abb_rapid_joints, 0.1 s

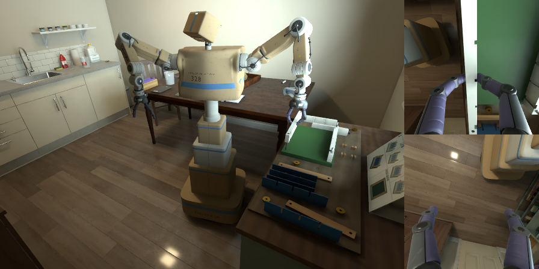R joints -38 136 19 130 -46 9 67, 296 -367 148, 0 0 -100, 0 100 0, 126, tips 0 -74 146, 0 74 147. L joints -9 133 -45 123 -23 13 13, 182 544 132, -1 -1 -100, 23 97 -1, 13, tips 0 14 145, 0 -15 146. Torso joints 520. Base. Camera 1384 407 713, -82 -29 -49, -30 95 -6
T_ROB_R: MoveAbsJ [-38.1,136.1,18.9,129.6,-46.3,9.4,67.0], vmax, fine, tool0;
T_ROB_R: g_MoveTo 126.1;
T_ROB_R: Set_thumb [0.0,-74.4,146.1];
T_ROB_R: Set_index [0.0,73.6,146.7];
T_ROB_L: MoveAbsJ [-9.5,132.8,-44.8,123.0,-23.5,13.0,12.7], vmax, fine, tool0;
T_ROB_L: g_MoveTo 12.7;
T_ROB_L: Set_thumb [0.0,14.3,145.0];
T_ROB_L: Set_index [0.0,-15.0,145.8];
Set_torso [519.5];
Set_base [0.0,0.0,0.0];

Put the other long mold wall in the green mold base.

T_ROB_L: MoveAbsJ [-9.9,132.3,-44.4,122.9,-23.6,12.7,12.8], vmax, fine, tool0;
T_ROB_L: g_MoveTo 0.0;
T_ROB_L: Set_thumb [0.0,-13.0,130.1];
T_ROB_L: Set_index [0.0,23.8,121.0];
Set_base [-0.2,0.0,0.0];
